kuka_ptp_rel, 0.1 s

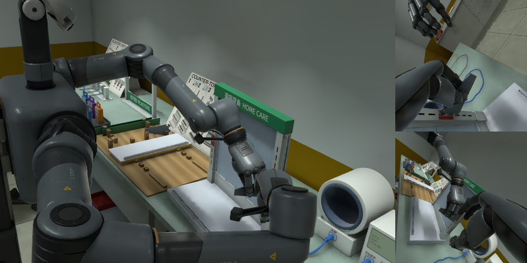R joints -49 83 38 94 -21 69 90, 417 -433 289, 28 41 -87, 48 72 50, 50, tips 17 13 124, 27 80 125, 6 80 125, -16 80 121. L joints 103 17 -90 86 90 -32 -4, 511 -275 206, 27 -7 -96, 8 100 -5, 0, tips 17 -41 123, 24 -54 125, 6 -53 124, -13 -53 121. Torso joints 666. Base. Camera -79 -957 764, 47 78 -41, 87 -50 5

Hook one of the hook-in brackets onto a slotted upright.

R: GRIP(50.3)
L: PTP_REL {A1 -0.13, A2 0.09, A3 0.01, A4 -0.05, A5 0.09, A6 -0.01, A7 -0.26}
